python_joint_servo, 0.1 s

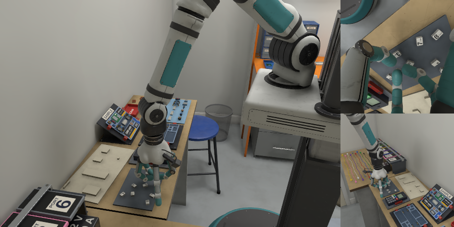R joints -44 43 113 0 24 32, 397 330 39, 0 0 -100, 98 22 0, 15, tips 0 -15 132, 112 -37 129, 10 12 133, -9 13 132, -113 -36 129. Torso joints 749. Base. Camera 86 924 637, 35 -81 -47, -92 -40 0
arm.servo_j([-0.774, 0.759, 1.966, -0.003, 0.420, 0.560])
arm.gripper.move(0.015)
arm.move_thumb(0.000, -0.015, 0.132)
arm.move_index(0.112, -0.037, 0.129)
arm.move_middle(0.010, 0.012, 0.133)
arm.move_ring(-0.009, 0.013, 0.132)
arm.move_little(-0.113, -0.036, 0.129)
torso.move(0.749)
base.move(0.000, 0.000, 0.000)

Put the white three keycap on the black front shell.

arm.servo_j([-0.776, 0.806, 1.954, -0.010, 0.376, 0.557])
arm.move_thumb(0.000, -0.016, 0.132)
arm.move_middle(0.010, 0.013, 0.132)
arm.move_ring(-0.009, 0.012, 0.132)
